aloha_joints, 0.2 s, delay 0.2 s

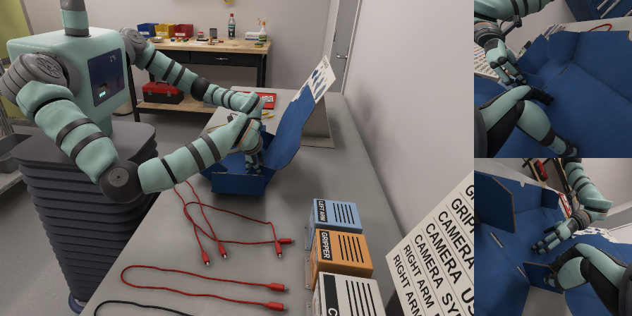R joints 50 31 -30 83 95 -83 -34, 557 -87 69, 29 5 -96, 1 100 5, 0, tips 12 34 104, 19 43 106, 4 44 104. L joints 54 26 -42 75 97 -78 -20, 520 25 13, 0 -3 -100, -15 99 -3, 81, tips 13 9 103, 18 -87 105, 3 -88 105. Torso joints 271. Base. Camera 584 -822 532, -11 86 -50, 99 13 1
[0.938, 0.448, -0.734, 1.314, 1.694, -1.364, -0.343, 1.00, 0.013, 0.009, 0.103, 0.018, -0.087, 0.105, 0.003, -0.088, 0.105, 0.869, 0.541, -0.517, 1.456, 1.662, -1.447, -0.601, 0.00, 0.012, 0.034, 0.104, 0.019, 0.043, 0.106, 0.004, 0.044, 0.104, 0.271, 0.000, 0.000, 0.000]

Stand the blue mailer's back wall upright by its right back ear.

[0.941, 0.433, -0.748, 1.281, 1.683, -1.367, -0.346, 0.85, 0.014, 0.004, 0.103, 0.018, -0.087, 0.105, 0.002, -0.084, 0.108, 0.789, 0.561, -0.519, 1.554, 1.640, -1.423, -0.643, 0.00, 0.016, 0.059, 0.091, 0.016, 0.026, 0.097, 0.004, 0.037, 0.100, 0.270, 0.000, 0.000, 0.000]
